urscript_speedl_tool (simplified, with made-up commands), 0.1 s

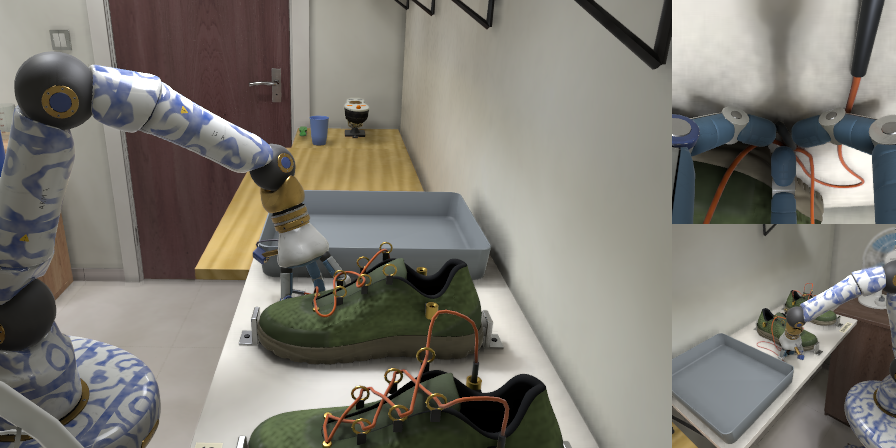R -14 488 835, 34 92 -21, 82 -18 55, 14, tips 0 -15 132, 13 8 132, -14 7 133. Base. Camera 1567, 0 37 93, 100 -1 0

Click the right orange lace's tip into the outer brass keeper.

speedl(in_tool([0.000, 0.000, 0.000, 0.00, 0.00, 0.00]), a=5)
rq_move(234)
set_thumb([0.000, 0.023, -0.008])
set_index([-0.018, -0.009, 0.003])
set_middle([0.018, -0.010, -0.001])
set_base([0.000, 0.000, 0.00])
